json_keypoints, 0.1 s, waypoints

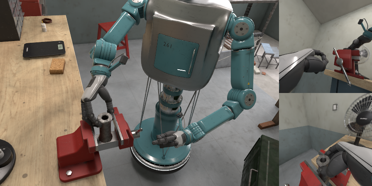R 671 -56 1043, 24 61 -76, 93 -36 0, 29, tips 15 27 124, 21 70 125, 4 70 125. L 572 81 903, 57 -81 -15, -67 -36 -65, 0, tips 33 -78 95, 29 -110 121, 5 -40 64. Camera 1048 201 1520, -72 -29 -63, -43 90 8
{"right": {"points": [641.9, -128.7, 1133.7, 648.0, -46.7, 1043.0, 693.3, -64.4, 1043.1], "thumb": [15.3, 26.6, 124.1], "index": [21.1, 70.2, 125.0], "middle": [4.1, 70.3, 125.3]}, "left": {"points": [503.3, 177.1, 920.9, 565.5, 77.0, 896.7, 578.9, 84.1, 909.7], "thumb": [32.8, -78.0, 94.8], "index": [28.5, -110.5, 121.0], "middle": [5.0, -40.5, 63.8]}}

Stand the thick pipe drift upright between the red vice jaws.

{"right": {"points": [641.8, -128.9, 1137.6, 637.5, -42.7, 1047.0, 703.9, -68.6, 1047.1], "thumb": [15.0, 12.9, 124.4], "index": [21.1, 84.6, 125.3], "middle": [3.9, 81.9, 125.6]}, "left": {"points": [503.7, 177.1, 922.0, 565.9, 76.9, 897.8, 579.3, 84.0, 910.8], "thumb": [32.5, -78.8, 95.2], "index": [28.4, -110.3, 121.1], "middle": [5.0, -40.5, 63.7]}}
